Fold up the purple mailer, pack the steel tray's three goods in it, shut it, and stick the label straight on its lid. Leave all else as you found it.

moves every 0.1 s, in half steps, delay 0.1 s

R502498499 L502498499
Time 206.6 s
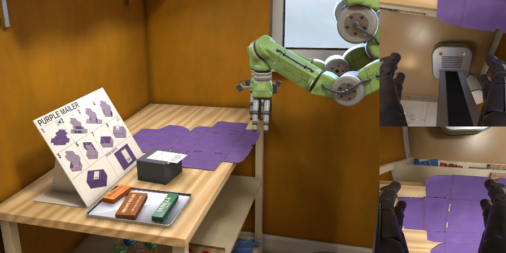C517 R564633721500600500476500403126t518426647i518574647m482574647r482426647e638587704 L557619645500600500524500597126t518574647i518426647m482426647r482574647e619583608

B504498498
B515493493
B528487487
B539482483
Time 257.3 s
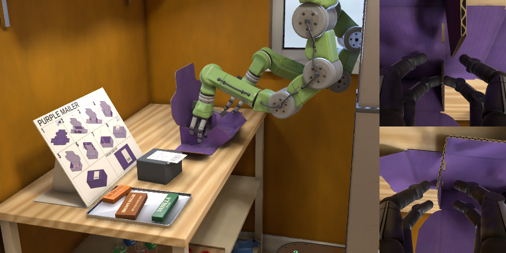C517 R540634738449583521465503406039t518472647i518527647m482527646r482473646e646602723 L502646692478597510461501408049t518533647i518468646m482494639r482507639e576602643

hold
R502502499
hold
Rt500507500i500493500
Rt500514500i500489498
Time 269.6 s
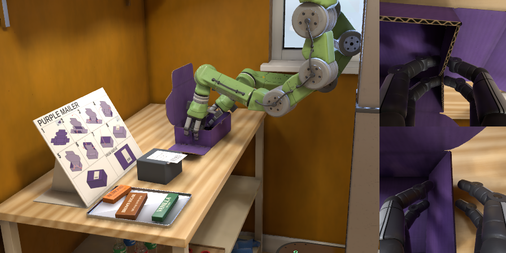C517 R515646745437572529541499591035t519481647i518531647m482529647r482469647e631601723 L496647694477597509463500407000t518504645i518491640m482494639r482508638e572601645

R505496505505500503500t500506500r500501500
R505494505505500503500t500502499i500498499m500498499r500502499
R504494505503500503500t500512495i500482496m500482495r500519495
Rt500522489i500467488m500467487r500535487
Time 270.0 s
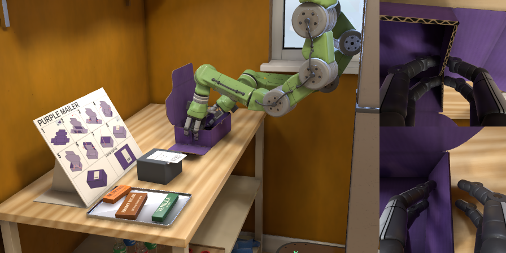C517 R515645746436570531541497591032t519484647i518531647m482529647r482468647e632601723 L496647694477597510463500407000t518504645i518491640m482494639r482508638e572601645

R503498503t500527485i500462482m500462481r500541481
Rt500517490i500475488m500473487r500526489
Rt500513493i500484494m500482493r500515495
Rt500515491i500481492m500479491r500517493
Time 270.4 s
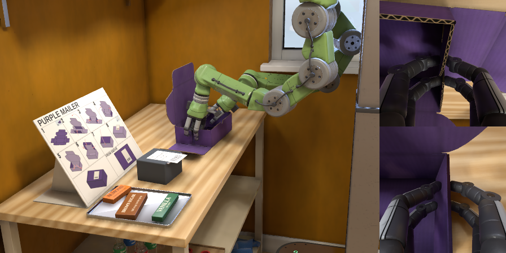C517 R516645747435570531541497591008t518493643i518516643m482515643r482484643e633601723 L496647694477597510462500407000t518504645i518491640m482494639r482508638e572601645

Rt500518490i500477490m500475488r500522490
R499498498501502502500t500519488i500475488m500473486r500524488
hold
Rr500522489
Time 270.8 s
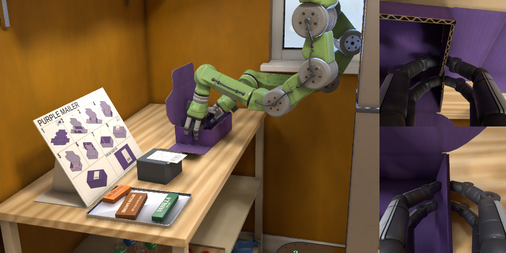C517 R516645747435569532541497591007t518493643i518515643m482515643r482485643e633601723 L496647694477597510462500407000t518504645i518491640m482494639r482508638e572601645

R499498498500500500500
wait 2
R501508498t500515491i500480491m500478489r500517492
R501520498t500513493i500484493m500481492r500514494
R501528498t500511495i500486495m500484494r500511496
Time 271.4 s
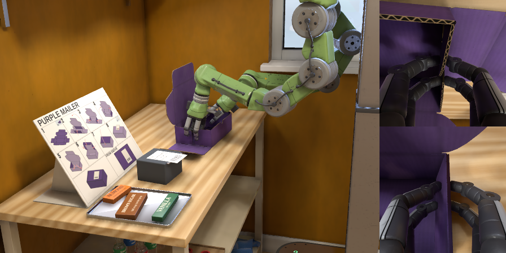C517 R515645747435569532541496591007t518493643i518516643m482515642r482485643e633601723 L496647694477597510462500407000t518504645i518491640m482494639r482508638e572601645

R501542498t500510495i500488496m500486495r500509497
R501554498t500509496m500487495r500510496
R501554498t500507496i500489496m500488495r500506497
R503544497t500506497i500490496m500488496r500504499
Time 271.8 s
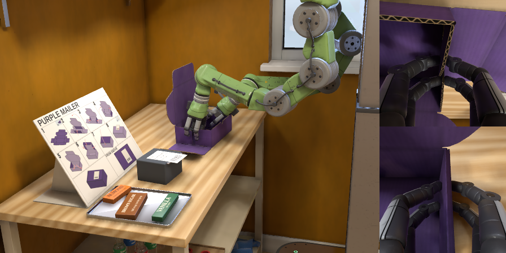C517 R515649747434568533541496591005t519495642i518516643m482515643r482491641e632602723 L496646694477597510462500407000t518504645i518491640m482494639r482508639e572601645

Ri500490497m500488496r500501500
Rt500504499m500489496r500499501
Ri500490497
hold
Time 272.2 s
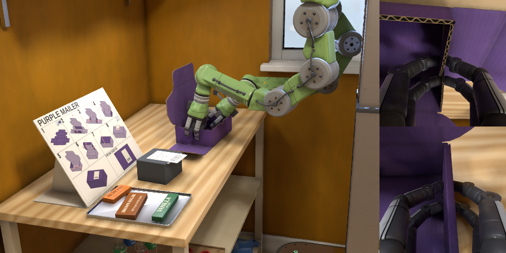C517 R515650746437570533542495591005t519496642i518517643m482516643r482493640e631602723 L496646694477597510463500407000t518504645i518491640m482494639r482508639e572601645

Rt499503498
Ri500490497m500489496
hold
Rt500503499
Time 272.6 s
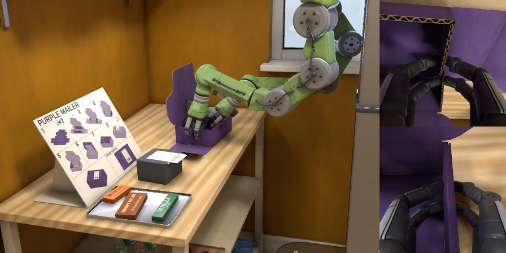C517 R515650746437571533542495590005t518496641i518517643m482516643r482492640e631602723 L496646694477597510463500407000t518504645i518491640m482494639r482508639e572601645

hold
R504534501498496507500
R504538501492494508500
R504540501492494508500r500499500
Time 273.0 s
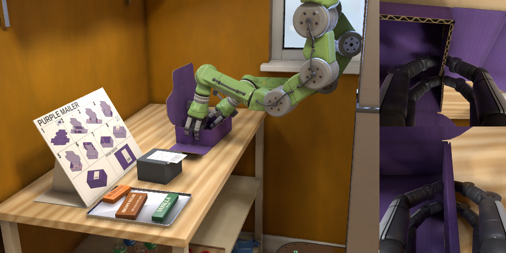C517 R515650746437571532543496590005t519496642i518517643m482517643r482492640e631602723 L496646694477597510463500407000t518504645i518491640m482494639r482508639e572601645

hold
R505540503496492507500
hold
hold
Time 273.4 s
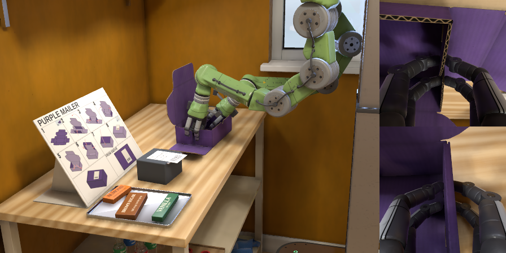C517 R515650746437571531543499590005t519496642i518517643m482517643r482492641e631602723 L496646694477597510463500407000t518504645i518491640m482494639r482508639e572601645

hold
hold
R505518503494490508500
R505502503491490511500
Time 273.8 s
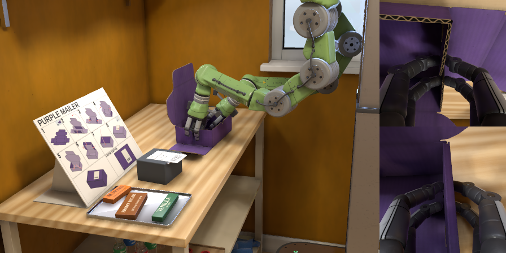C517 R515650746437571531543499590005t519496642i518517643m482517643r482491641e631602723 L496646693477597510463501407000t518504645i518491640m482494639r482508639e572601645

R503508503
R502522501i500491496
R504532501
R504540501
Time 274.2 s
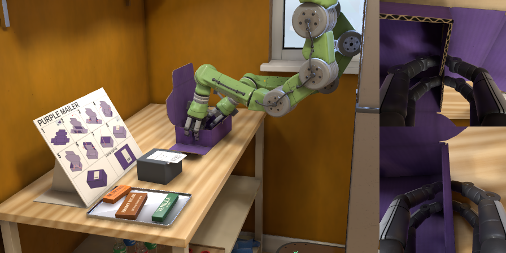C517 R515650746436571528542502591005t518495642i518517644m482517644r482491641e632602723 L496646694477597510463500407000t519504645i518491640m482494639r482508638e572601645

R504540501498492509500
hold
hold
R510522506504494507500
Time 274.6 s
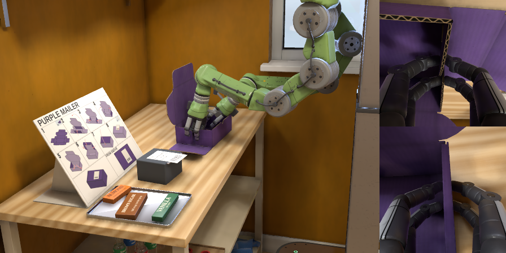C517 R515650746436572528542502591005t518495642i518517643m482517644r482491641e631602723 L496646694477597510463500407000t519504645i518491640m482494639r482508638e572601645

R514506506507494504500
R512498505508494506500t500510497i500486496m500483495r500506499
R507496502508496508500
R504508501t500512496m500486495
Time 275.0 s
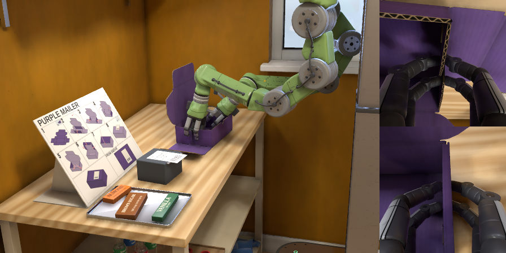C517 R517650747437572531542497591005t518494644i518515643m482514644r482492641e633602723 L496647694478597510463500407000t519504645i518491640m482494639r482508638e572601645

R504520499t500512494i500487495
R504530499i500486494r500505498
R504540501t500511494m500485493
R505540503
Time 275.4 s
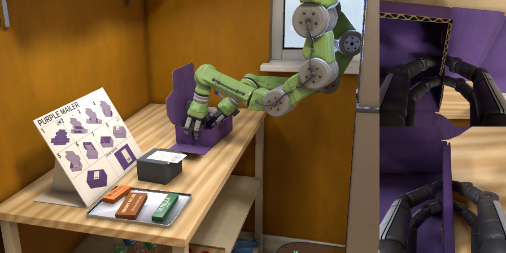C517 R517650747437571531541497591004t518495644i518515644m482514644r482493641e633602723 L496646694477597510462500407000t519504645i518491640m482494639r482508639e572601645

R505540503
hold
hold
R505530503 Lt500501500i500507497m500506498r500494498
R505520503 L498506501t500499500i500501500m500501500r500499500
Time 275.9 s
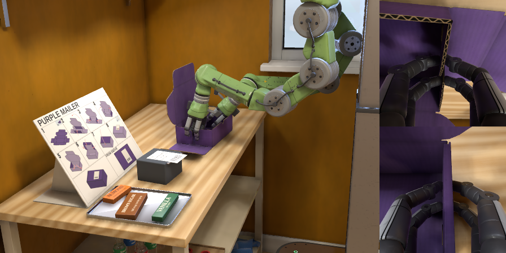C517 R517650747437571531541497591004t518495644i518515644m482514644r482493641e632602723 L496646694477597510462500407000t519504645i518491640m482494639r482508639e572601645

R505514503502500508500 L498504501t500501500i500499500m500499500r500501500
R505510503 L498496501499500496500i500498500m500499500r500501500
L498474501495502489500t500501499i500498500m500498500r500502500
R504510501 L498446499491504482500t500502499i500497500m500498500r500502500
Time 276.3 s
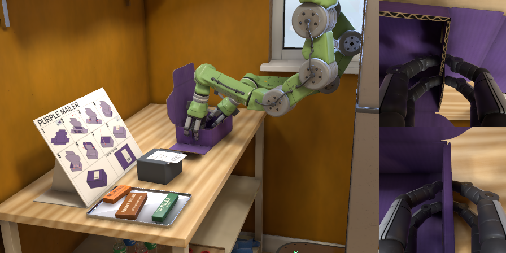C517 R517650747437571531541496591004t518495644i518515644m482514644r482493641e633602723 L496646694480598509462501407002t518506646i518489641m482492639r482510639e572601645

L497424488491506474500t500514500i500488503m500487504r500513504
L500418471493506469500t500522501i500480505m500478506r500522506
L506444438503506472500i500482505m500480506r500520506
Re510506499 L510478408514502482500t500510501e508478452
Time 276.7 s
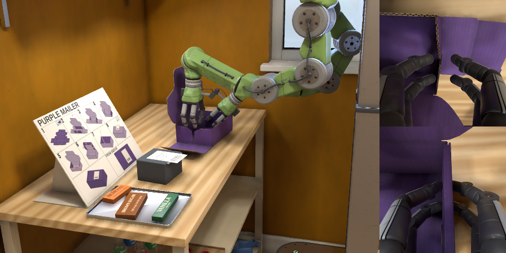C517 R517650747437571531541497591004t518495644i518515644m482513644r482493641e633602723 L497630687500600506458506409039t518526646i518471645m482473645r482528645e562589648

L511500391519500486500i500497501m500496501r500504501
L508510392518500489500i500501500m500500501r500500501
L496534404514500492500t500501500i500502500m500501500r500498500
L483554417512500492500
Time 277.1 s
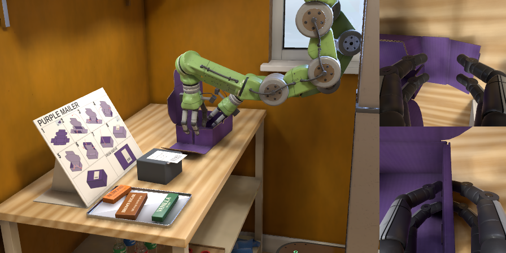C517 R517650747436571531540497591004t518495644i518515644m482514644r482493641e633602723 L499631667507598519459520411045t518529647i518469646m482469647r482532646e566589638

L479554439507500496500r500498500
L483542459503500497500
L493522481
hold
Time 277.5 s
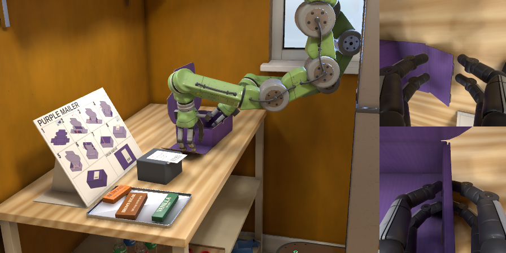C517 R517650747436571531540497591004t518495644i518515644m482514644r482493641e633602723 L495641656511596524460527412044t518530647i518470646m482470646r482530646e564592633

R505510503
hold
hold
L500500500
L502512501
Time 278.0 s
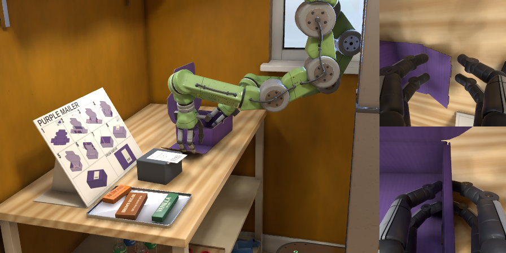C517 R517650747436571531540497591004t518495644i518515644m482514644r482493641e633602723 L495641655511597524460526412044t518530647i518470646m482470646r482530646e564592633

L505532503
L506542507
L507540509
L511528516
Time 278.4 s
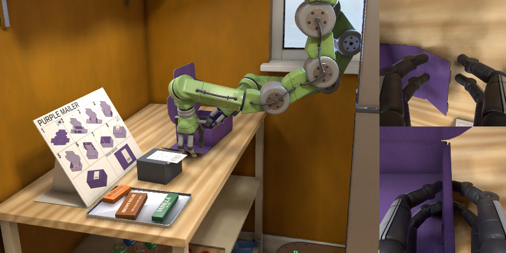C517 R517650747436571531540497591004t518495644i518515644m482514644r482493641e633602723 L495647656511597524460526412044t518530647i518470646m482470646r482530646e565595633

L516514529
L522504544500500500500
L527496555499502496500
L525478547498506492500
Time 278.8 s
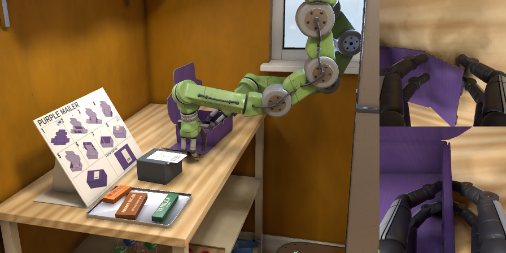C517 R517650747436571531540497591004t518495644i518515644m482514644r482493641e633602723 L499651664511597523460526412044t518530647i518470646m482470646r482530646e567597635

L518456528497510490500
L519442516498526492500
L524436512501550498500
Rm500486494r500506497 L530440512505572505500
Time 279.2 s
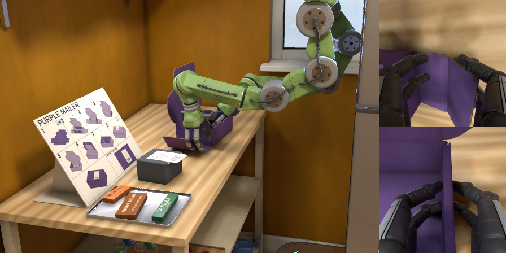C517 R517650747436571531540497591004t518495644i518515644m482513644r482493641e633602723 L504641669519596519449527419044t518530647i518470646m482470646r482532647e565590638

L535446513508588512500r500497500
L536456517507596517500r500495500
L531464521506600521500r500494499
L521472525504604524500r500493499
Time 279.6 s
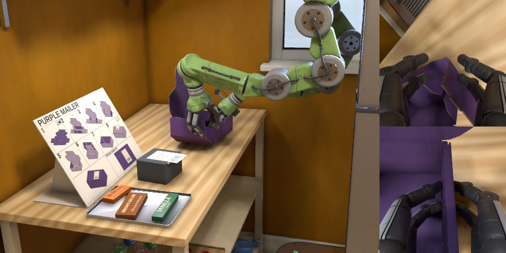C517 R517650747436570531540497591004t518495644i518515644m482513644r482493641e634602723 L509632672519597512411523459044t518530647i518470646m482470646r482534647e569583639

L509480526503606524500r500493499e519492509
L494488531499606525500e511502511
L477494535500600529500r500495499
Rr500505498 L463502537502592539500r500497500
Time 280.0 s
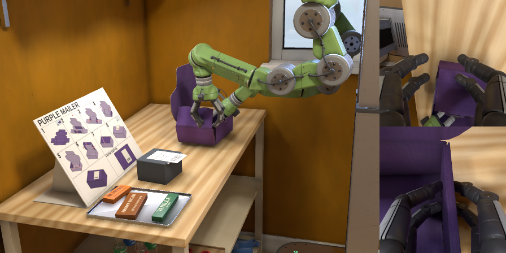C517 R517650747435570531540497591004t518495644i518515644m482514644r482493641e634603723 L511627677506600503407505535044t518530647i518470646m482470646r482529646e574581641

L450510539507582550500
L451522534512570557500r500503501
L460530528513560563500r500505501
L476530527512548557500r500506501
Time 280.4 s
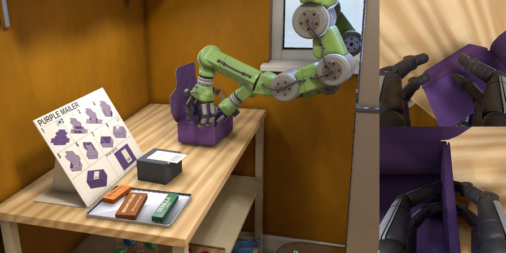C517 R517650747435570532541496591004t518495644i518515644m482514644r482493641e634603723 L499630686471595513454474585044t518530647i518470646m482470646r482523645e582591637

Rr500504499 L493526535509540541500r500509502
L503524541502538529500r500512503
L506524544487542522500r500514504
L503524541475546523500r500511503
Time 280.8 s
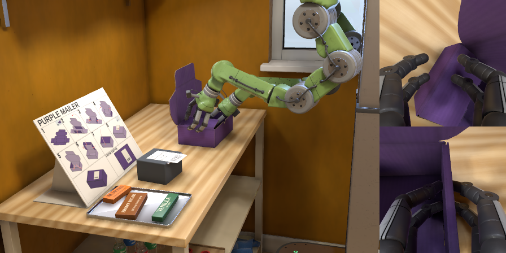C517 R517650747436570532541496591004t518495644i518515644m482515644r482494641e634603723 L496634694452583528493464593044t518530647i518470646m482470646r482528646e589596634

L498528532468548526500
L498530521466548526500
L500530515466544528500r500499500
L505524509475532523500m500502500r500497500
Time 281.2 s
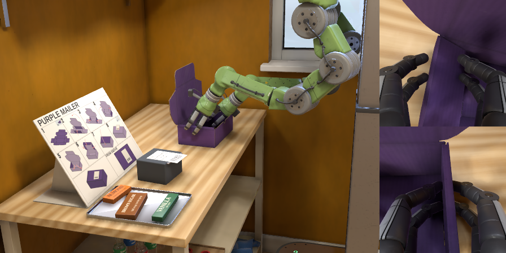C517 R517650747436570532541496591004t518495644i518515644m482515644r482494641e634603723 L496638699448581527527486595044t518530647i518470646m482468646r482537648e588597635

L505514503489514511500r500496499
Lm500503500r500495499
Li500503500r500494499
Lr500494499
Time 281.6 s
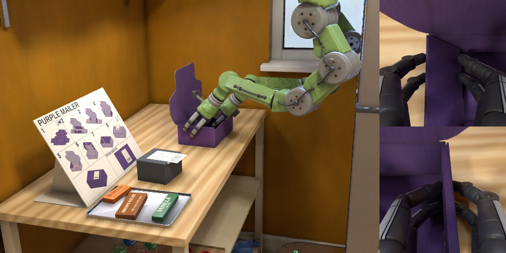C517 R517650747436570532541496591004t518495644i518515644m482515644r482494641e634603723 L496641701443578525541501591047t518530647i518468646m482468647r482535647e589598634

Li500504500m500504500r500493499
hold
Rm500484493r500502499 Li500505500m500504500r500494499
Lm500504500r500494499
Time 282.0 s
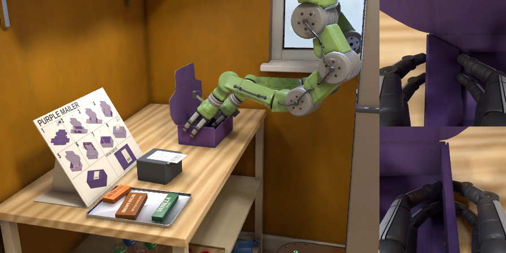C517 R517650747436570532541496591004t518495644i518515644m482515644r482494641e634603723 L496641700443578525541500591046t518530647i518468647m482469647r482532647e589598634

Li500505500
L501500502m500504500
hold
L501502502501500502500t500497500i500503499m500503499r500498499
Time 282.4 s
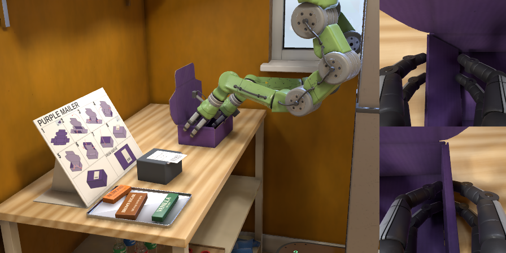C517 R517650747436570532541496591004t518495644i518515644m482515644r482494641e634603723 L496641700443578525541500591045t518530647i518469647m482469647r482530647e589598634

L503506497501498502500t500495500i500502499m500502499r500499500
L507512494501494504500t500495500i500501499m500501499r500500501
L506514492504494505500t500495500m500501500r500500501
L502514491504498507500t500495500
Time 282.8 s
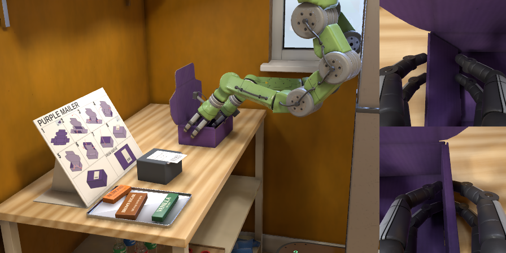C517 R517650747436570532541496591004t518495644i518515644m482515644r482494641e634603723 L497643700441577524538501592039t518525647i518470646m482470646r482530647e591599633

L499514490502500508500t500495500r500499499
L498512492500500508500t500495500
L498508492500498506500t500495500i500499501
L498504492500498506500t500495500
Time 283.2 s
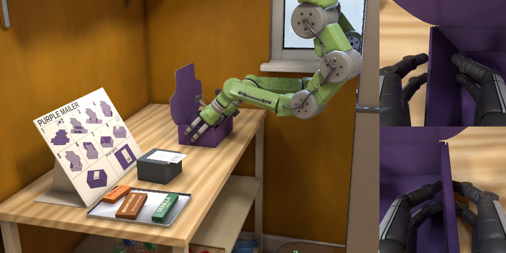C517 R517650747436569532541496591004t518495644i518515644m482515644r482494641e634603723 L496645698437574525538501593034t518520647i518470646m482470647r482530646e593600631

L498500494500500506500t500495500r500500501
L498496494497500505500t500499500i500502500m500501500r500499500
L498496492499500504500t500489495i500518495m500517495r500483496
L498496494500500506500t500478489i500533488m500532488r500467488
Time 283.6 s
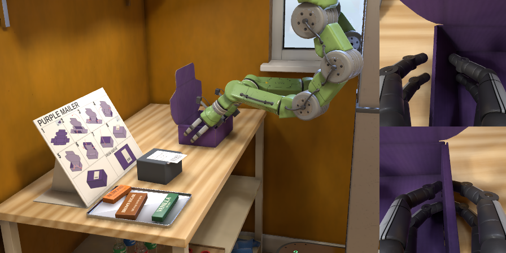C517 R517650747436569532541496591004t518495644i518515644m482514644r482494641e634603723 L496645697434571524537503593031t518517647i518470647m482471647r482531647e595600630

Lt500472484i500539481m500539481r500460481
L499496496t500478487i500526487m500527486r500472487
Li500523489m500524488r500478490
Rt501513493i499487494m499486494r499503499 Lr500481491
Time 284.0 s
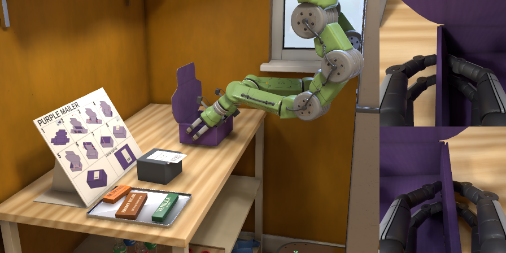C517 R517650747435569531540497591004t518494644i518514644m482514644r482493641e634603723 L496645696432570524537505593006t518509644i518487642m482487641r482514642e595600629

L502500499502498499500t500482490i500519492m500520491r500483493
L506510498502496499500t500485492i500515494m500516493r500487495
L511520495502494499500t500487493i500512495m500514495r500490496
L509528495502494499500t501488494i500511496m500512496r500492497
